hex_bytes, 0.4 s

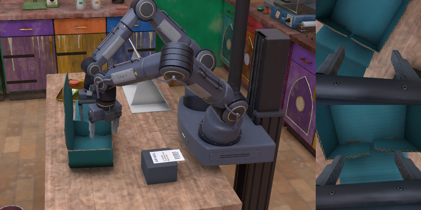R -249 835 1596, 0 100 0, -99 0 -11, 88. L -181 777 1367, -10 99 11, 86 3 51, 80. Base. Camera 923, 1 44 90, 100 -2 0

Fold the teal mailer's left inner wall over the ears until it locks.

8008008008008008003366105566AC83CA3B2A4464800800800
